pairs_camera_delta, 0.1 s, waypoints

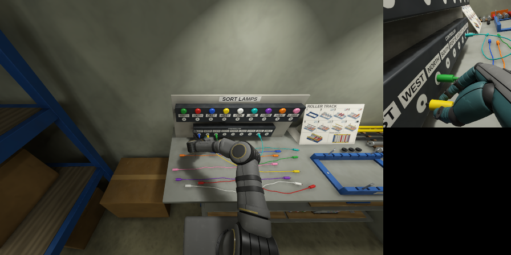R 118 70 905, 3 -14 99, 100 2 -3, 3, tips 10 28 105, 13 50 106, 6 38 53. Base. Head 0 42. Camera 741, 0 -75 -66

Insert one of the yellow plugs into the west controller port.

position x=-1 y=-6 z=+5 rotation rx=+0.3 ry=+0.1 rz=+0.1 grip=-3 thumb thumb_x=+3 thumb_y=+11 thumb_z=-3 index index_x=+2 index_y=-11 index_z=-4 middle middle_x=+0 middle_y=+0 middle_z=+1 | base forward=+0 left=+1 turn_left=+0.0 | head pan=+0.4 tilt=+0.0
